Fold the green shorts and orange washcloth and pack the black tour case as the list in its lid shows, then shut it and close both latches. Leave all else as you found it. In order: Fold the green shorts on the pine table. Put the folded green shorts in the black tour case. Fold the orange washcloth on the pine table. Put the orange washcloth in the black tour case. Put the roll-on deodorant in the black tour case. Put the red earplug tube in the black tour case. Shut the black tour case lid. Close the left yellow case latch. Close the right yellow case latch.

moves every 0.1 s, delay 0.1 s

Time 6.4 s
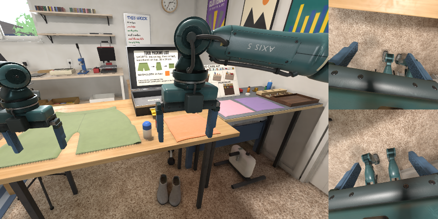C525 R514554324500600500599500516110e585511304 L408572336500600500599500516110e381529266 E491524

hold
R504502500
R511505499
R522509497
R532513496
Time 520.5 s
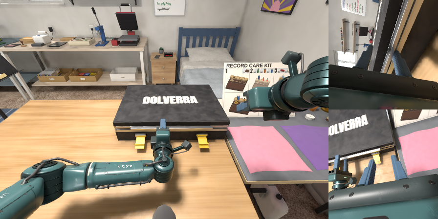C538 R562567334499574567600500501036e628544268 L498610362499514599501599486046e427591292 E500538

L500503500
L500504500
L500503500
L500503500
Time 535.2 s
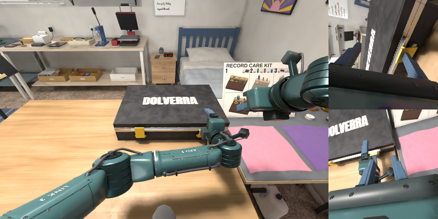C538 R562567334499574567600500501036e628544268 L543603361498534594501594466095e471583294 E500538

L500500503
L500499503
L500499502
L500500502
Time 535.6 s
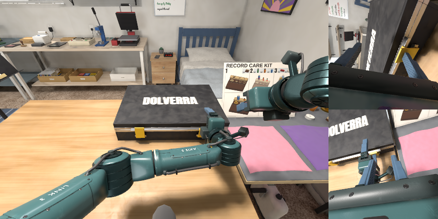C538 R562567334499574567600500501036e628544268 L543603362498534594501594466095e471583294 E500538

L500500502
hold
hold
hold
R501500500500500500505 L499500493500500500503
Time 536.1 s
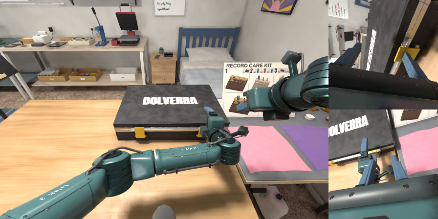C538 R562567334499574567600500501036e628544268 L543603363498534594501594466095e471583294 E500538

R503500500500500500516 L497500485500500500506
R505499499 L494500477
R506498499500500500516 L491499472e487507500
R507498499 L488500472
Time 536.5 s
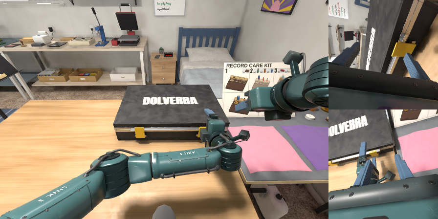C538 R563567334499574567600500501052e629544266 L542603357499534594501594466101e468585294 E500538

R507498500500500500512 L486499475500500500503
R506499500 L483499476
R507499500500500500512 L480499477
R507499499 L476499479
